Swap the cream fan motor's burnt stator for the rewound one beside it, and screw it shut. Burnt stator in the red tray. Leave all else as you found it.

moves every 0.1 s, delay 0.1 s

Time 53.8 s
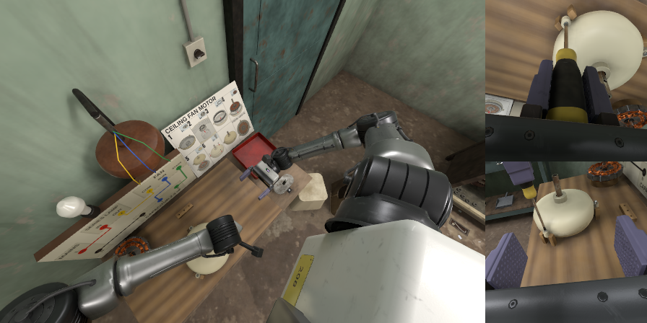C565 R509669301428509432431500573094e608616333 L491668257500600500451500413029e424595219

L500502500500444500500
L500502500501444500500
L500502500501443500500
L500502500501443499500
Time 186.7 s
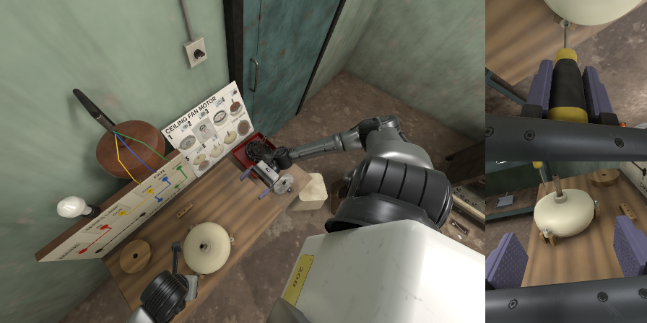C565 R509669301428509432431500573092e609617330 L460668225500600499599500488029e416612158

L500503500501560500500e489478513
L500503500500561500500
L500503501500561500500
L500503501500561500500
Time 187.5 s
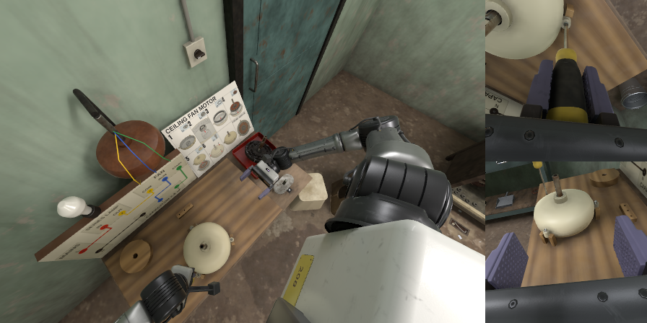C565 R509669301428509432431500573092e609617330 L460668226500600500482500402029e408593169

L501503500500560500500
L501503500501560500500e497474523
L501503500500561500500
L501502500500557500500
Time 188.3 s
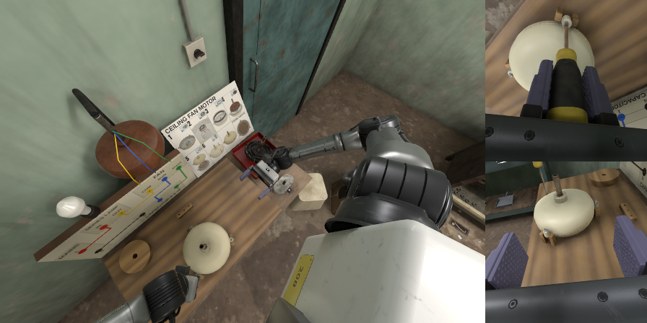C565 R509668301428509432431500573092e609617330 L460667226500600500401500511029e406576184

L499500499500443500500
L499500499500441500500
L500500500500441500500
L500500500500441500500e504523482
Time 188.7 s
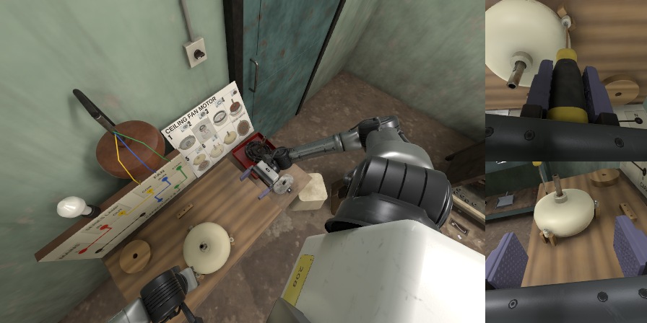C564 R508670301427509433432500574092e609619329 L458668226500600500419500441029e403588176

L500501500501440500500
L500500499500440501500
L500500499500440500500
L500500500500440500500e508520486
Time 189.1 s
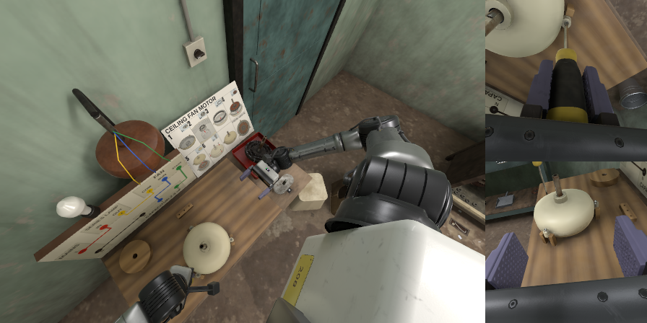C565 R509668301428509432431500573092e609617330 L460666225500600500494500400029e408596167

L500500499500441500500
L500500499500441500500
L501501499500440500500
L501500500500440501500e510520490
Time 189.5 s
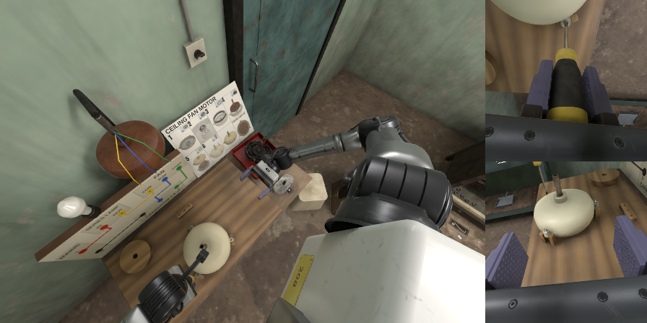C564 R508670301427509433432500574092e609619329 L458668226500600500571500430029e409607161

L501500501500441501500
L500500501500441500500
L501500500500440500500
L501500500500440500500e513519491
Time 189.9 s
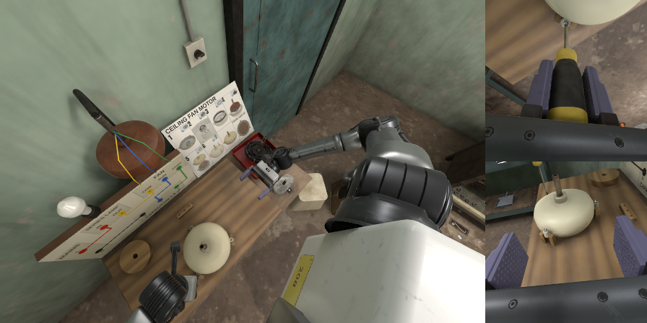C564 R508670301427509433432500574092e609619329 L458668226500600500600500509029e414616157

L501500500500441500500
L500500500500441500500
L500500500500440501500
L501501501500444501500e515519495
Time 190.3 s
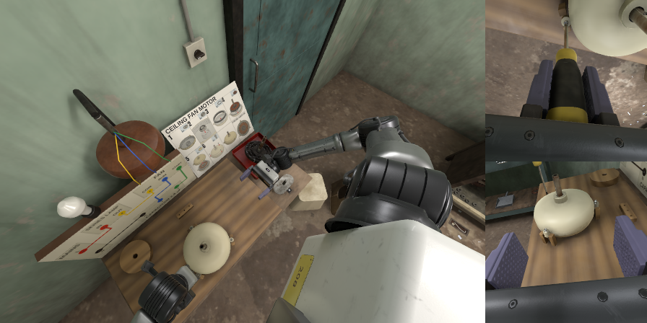C564 R508670301427509433432500574092e609619329 L458668226500600500557500582029e420624153

L500504501500464500500
L500507501
L500506500500498500500
hold
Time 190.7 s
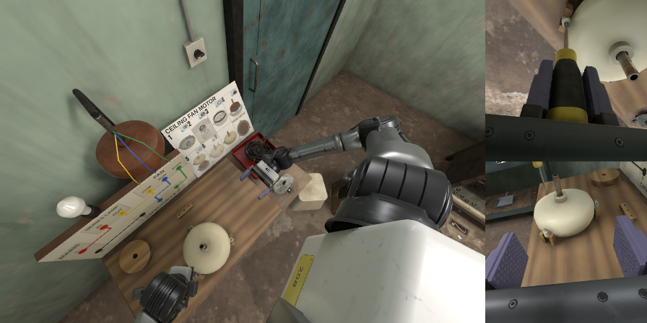C565 R509669301428509432431500573092e609617330 L460668225500600500506500600029e428628151

hold
L500503500500524500500
L500503500500548500500
L500503499500558500500
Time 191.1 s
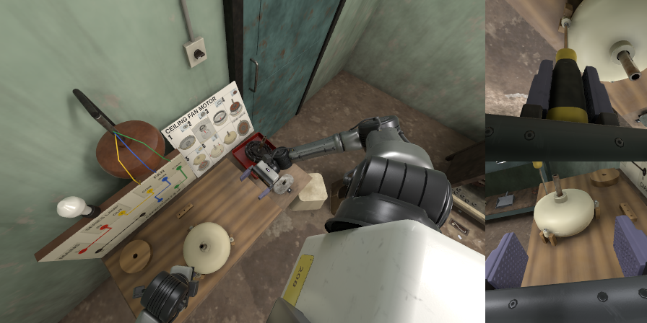C565 R509669301428509432431500573092e609618330 L460668226500600500517500598029e427627151

L500503499501559500500e483479507
L500503499501559500500
L500503500500559500500
L500503500500559500500
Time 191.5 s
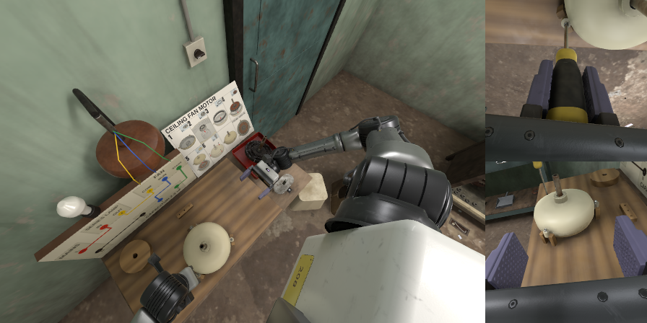C565 R509669301428509432431500573092e609617330 L460668225500600500585500553029e420618154

L500503500500559500500e486478510
L499503500501559500500
L500503500500560500500
L500503500500560500500
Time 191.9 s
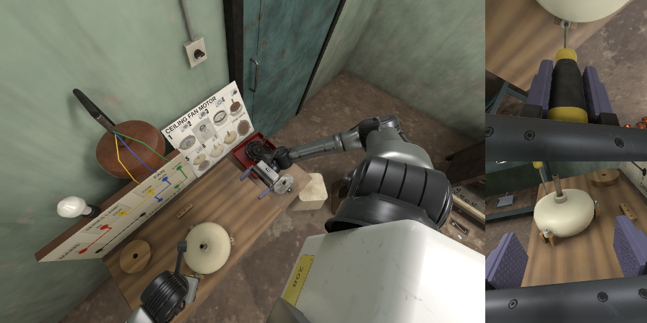C565 R509669301428509432431500573092e609617330 L460668225500600500596500472029e415610158

L500503500500559500500e490479513
L500503500500559500500
L500503500500560500500
L500503501500560500500e492479517
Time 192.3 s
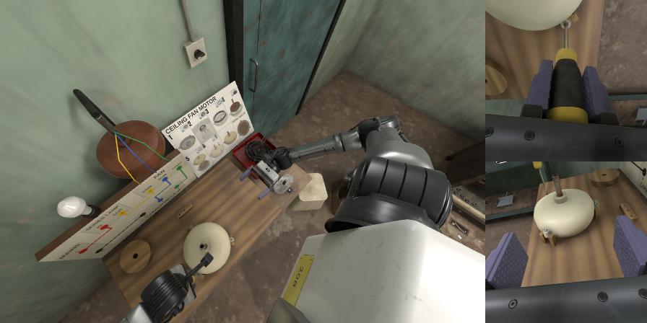C564 R508670301427509433432500574092e609619329 L458670226500600500541500409029e408603165

L500503500500560500500
L500503500500560500500e493476519
L501503500501557500500
L501503500500538500500
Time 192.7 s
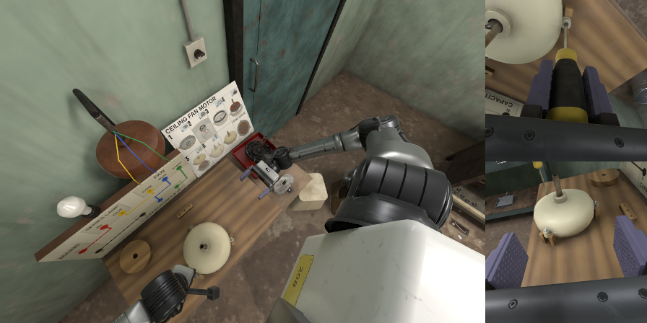C565 R509669301428509432431500573092e609617330 L460668226500600500462500408029e407592170

hold
L500503500500506500500
hold
hold
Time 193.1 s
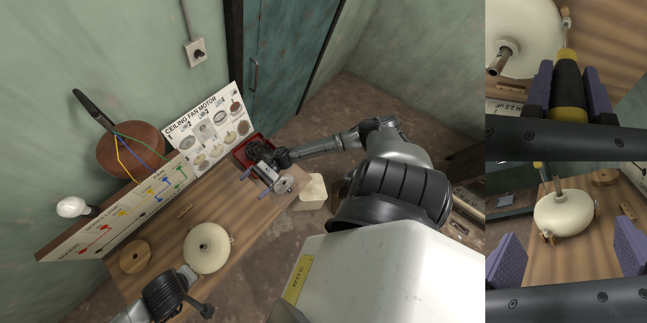C565 R509669301428509432431500573092e609617330 L460668226500600500436500423029e406588174

L501502499500498500500
L501500499500494500500
L500494499500494500500
L500488500
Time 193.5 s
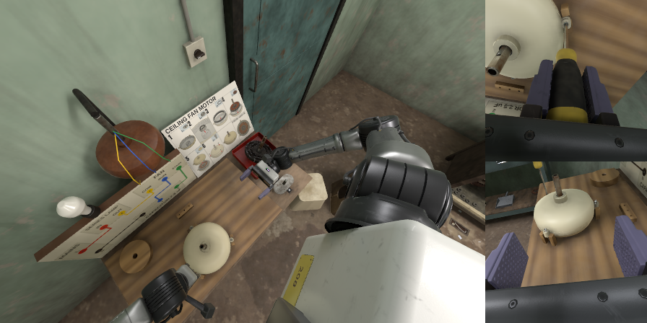C565 R509669301428509432431500573092e609617330 L460668226500600500438500421029e407589173

L499482500
L500480500500497500500
L501480501500479500500
L504482503500459500500e500503495
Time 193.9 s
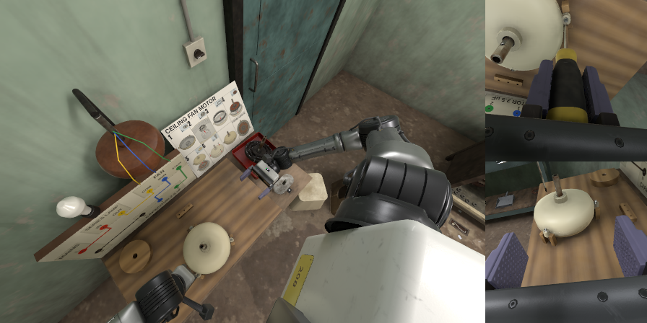C565 R509669301428509432431500573092e609617330 L460661226500600500442500419029e406585172

L510487510500449500500e503513505
L517493517500448500500e506521517
L525497524500447500500e510529528
L530499529500447500500e514532536
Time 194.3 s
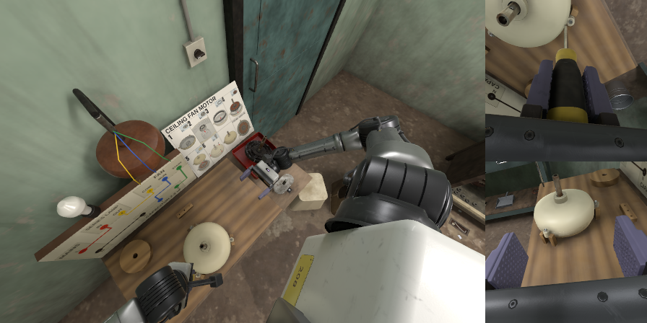C565 R509669301428509432431500573092e609617330 L463656230500600500504500400029e407590174

L532500531500447500500
L532500532501447500500
L532500531501446501500
L532500531500447500500
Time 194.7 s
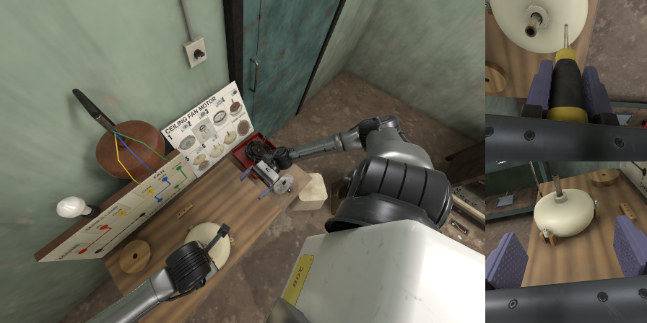C565 R509669301428509432431500573092e609617330 L476655242500600500572500431029e414604190

L530502529500447500500
L526504525500447500500
L518511517501447500500e521520515
L510518509501446500500e515517503
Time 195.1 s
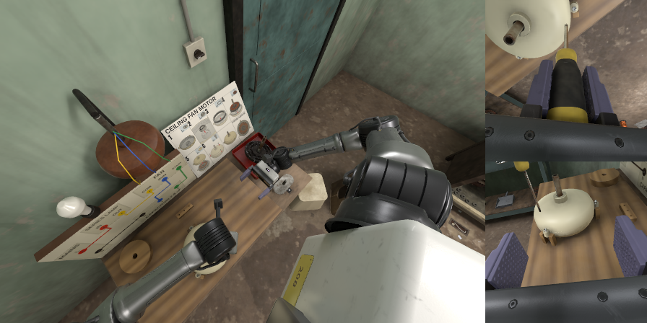C565 R509669301428509432431500573092e609617330 L488656255500600499600500501029e426618202

L503518504500446500500e513519494
L501515500500450500500e508514493
L500509500500469500500e503505497
L499503500500488500500
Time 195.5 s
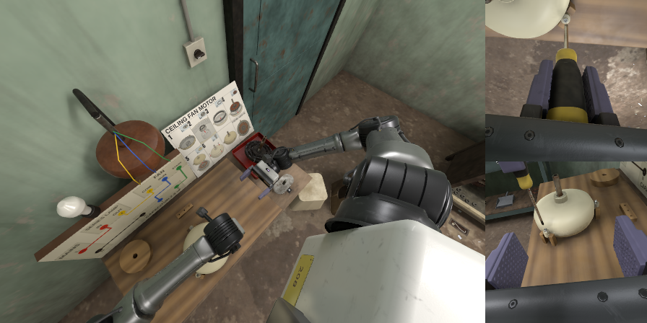C565 R509669301428509432431500573092e609617330 L491663257500600500572500570029e432625202

hold
hold
L500503500
L500507500
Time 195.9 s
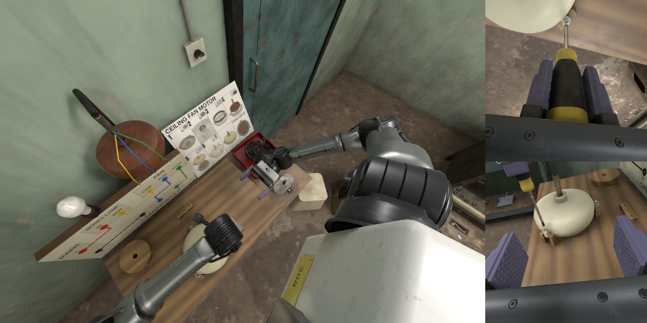C565 R509669301428509432431500573092e609617330 L491664257500600500564500577029e432626201

L501510500
L501509500
L500505500
L500503500500500500500
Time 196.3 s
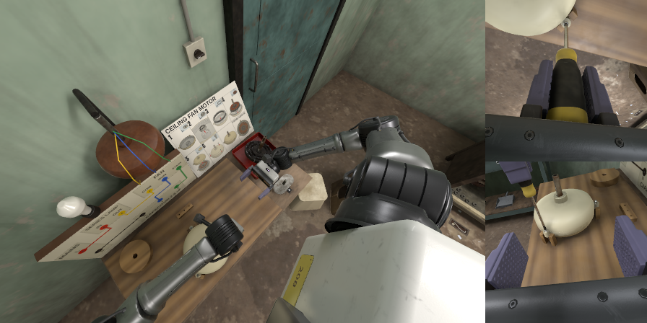C565 R509669301428509432431500573092e609617330 L491667257500600500564500577029e433627201

hold
hold
L500503499500508500500
L500503499500518500500
L500503499500536500500
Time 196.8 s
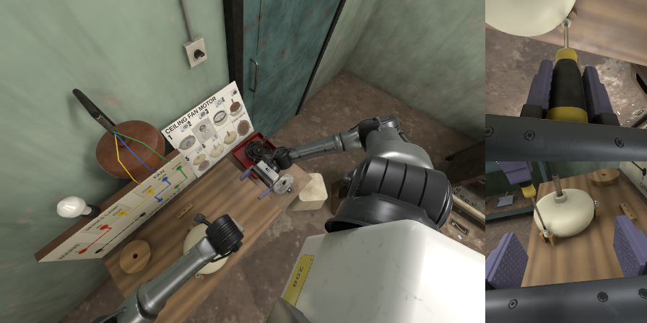C565 R509669301428509432431500573092e609617330 L491667257500600500567500574029e432626201

L500503500500552500500
L499503500500560500500
L499503500500562500500
L500503499501562500500
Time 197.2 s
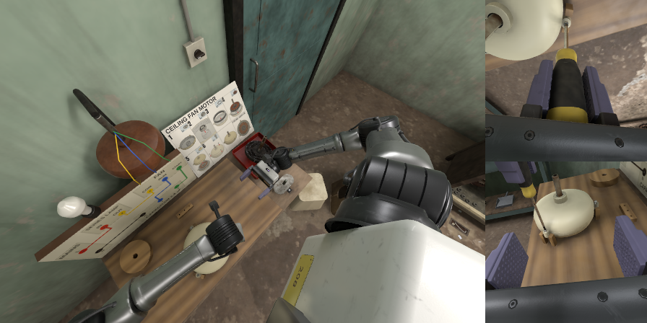C565 R509669301428509432431500573092e609618330 L491667257500600500598500518029e428617206

L500503500501562500500
L500503500500562500500e494468519
L500503500500563500500
L500503500500562500500
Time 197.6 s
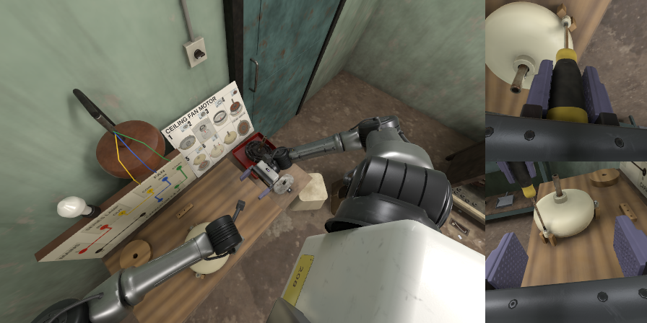C565 R509669301428509432431500573092e609618330 L491667257500600500575500434029e424605213

L501503500500562500500
L501503500500562500500
L501503500500562500500
L501503500500562500500e505472518
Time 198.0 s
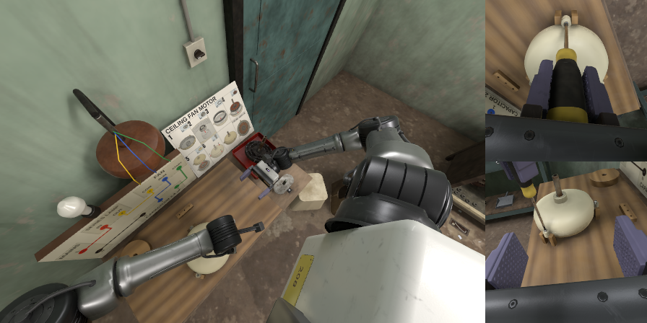C565 R509669301428509432431500573092e609618330 L491667257500600500496500400029e424593220

L501503500500562500500
L501503500500563500500
L501503500500563500500
L501503500500562500500
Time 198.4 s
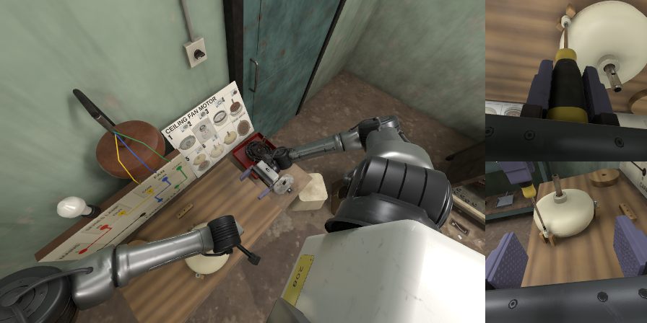C565 R509669301428509432431500573092e609617330 L491667257500600500420500440029e426581227

L501503500500562500500e514475518
L501503499500560500500e513480515
L501502499500557500500e508491508
L501499499500538500500
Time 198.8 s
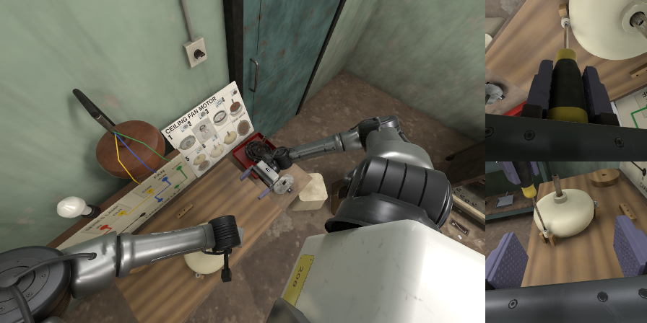C565 R509669301428509432431500573092e609617330 L491667258500600500403500524029e431571234

L501495499500514500500e503490504
L500494500500482500500e499497499
L500496500500456500500e493511492
L499499500500443500500
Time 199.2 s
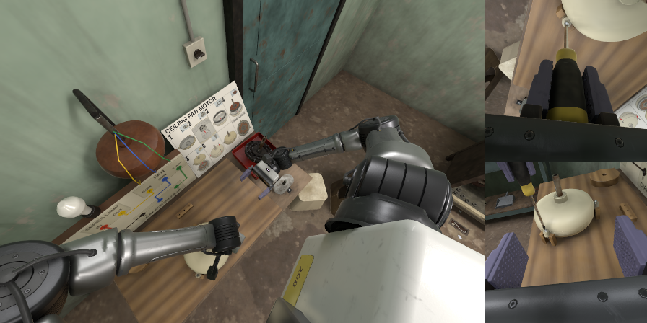C565 R509669301428509432431500573092e609618330 L491666258500600500411500545029e432568235

L499500500500441500500
L499501500500440500500
L500500499500440500500
L500500499500440500500
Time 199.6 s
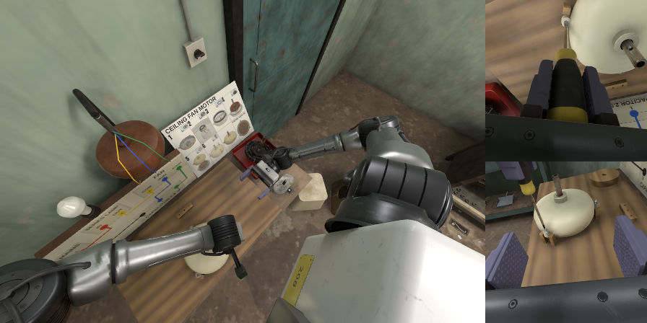C565 R509669301428509432431500573092e609617330 L491666257500600500407500463029e427578229

L500500500501441500500
L500500500500441500500
L500500499500441500500e497524486
L500500499500440500500
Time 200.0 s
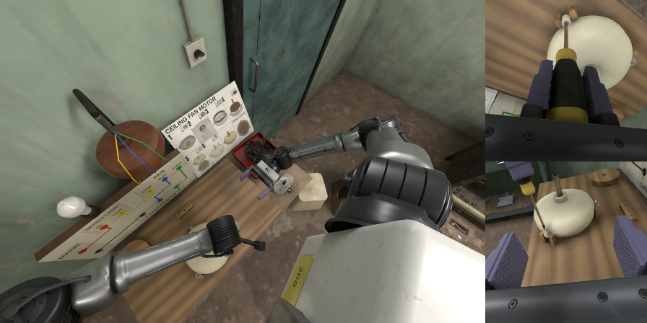C565 R509669301428509432431500573092e609617330 L491666257500600500468500405029e424589222

L500500499500440500500
L500500499500440500500
L501500500500440500500
L501500500500441500500
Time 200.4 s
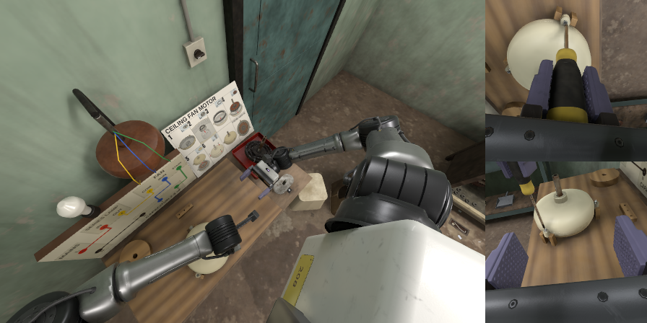C565 R509669301428509432431500573092e609617330 L491666257500600500552500415029e423600215

L501501500500440501500
L500500500500440501500
L501500500501441500500e508526486
L501500500501441500500
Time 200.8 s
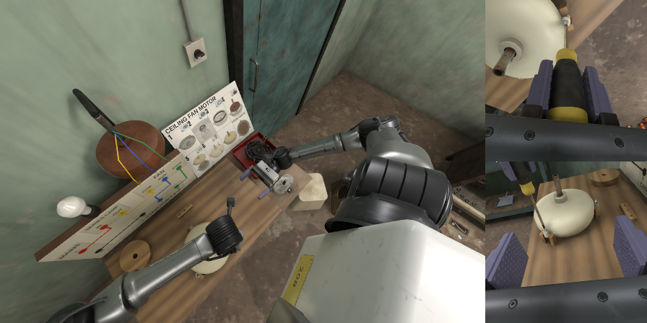C565 R509669301428509432431500573092e609617330 L491666257500600500599500485029e426613208

L501500500500441500500
L501500500500440500500
L500501500500443500500
L500504500500462500500
